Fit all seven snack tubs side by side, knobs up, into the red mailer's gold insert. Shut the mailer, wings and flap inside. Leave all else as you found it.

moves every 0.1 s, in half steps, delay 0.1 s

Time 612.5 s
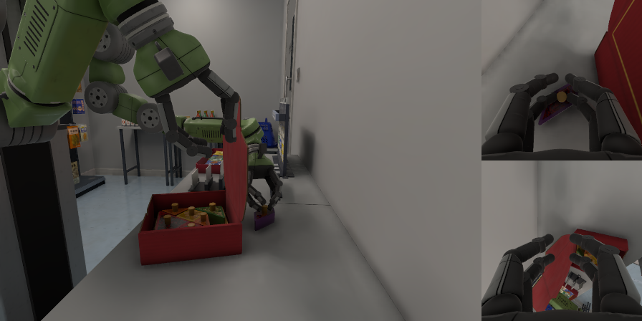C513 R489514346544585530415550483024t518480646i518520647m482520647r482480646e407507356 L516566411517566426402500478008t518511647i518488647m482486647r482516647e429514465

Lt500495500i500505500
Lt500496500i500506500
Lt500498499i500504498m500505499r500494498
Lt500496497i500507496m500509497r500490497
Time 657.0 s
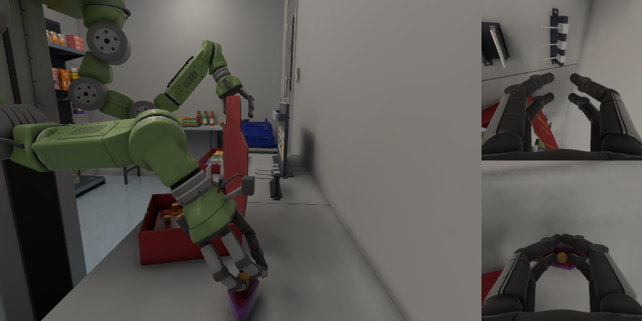C513 R504567341556582491484500401000t518493646i518506646m482514647r482486647e394515367 L502514477549585478587450499024t518520647i518480647m482480647r482520647e416513474

hold
hold
hold
Rt500500499i500498499m500495498r500505498
Rt500495500i500504500m500499499r500500499
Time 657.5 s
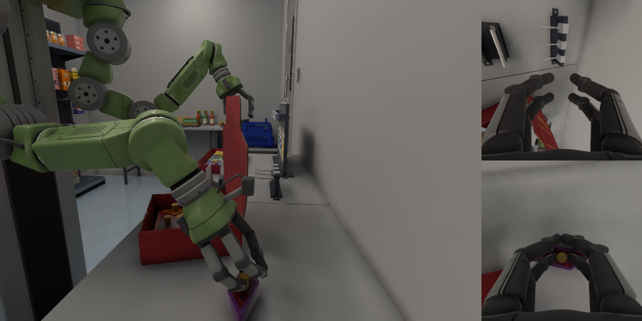C513 R504567341556582491484500401000t518493646i518506646m482514647r482486647e394515367 L502515477549585478587450499024t518520647i518480647m482480647r482520647e416513474

Rt500489501i500511501m500504500r500495500
Rt500488501i500514501m500506500r500494500
Ri500511501m500506500r500494500
Rr500497500
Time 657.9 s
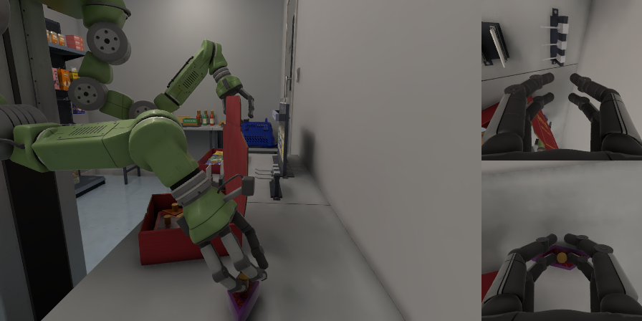C513 R504567341556582491484500401015t518484647i518514646m482517647r482483647e394515367 L502515477549585478587450499024t518520647i518480647m482480647r482520647e416513474

Rt500499500m500501500
hold
R498490500
R498474500
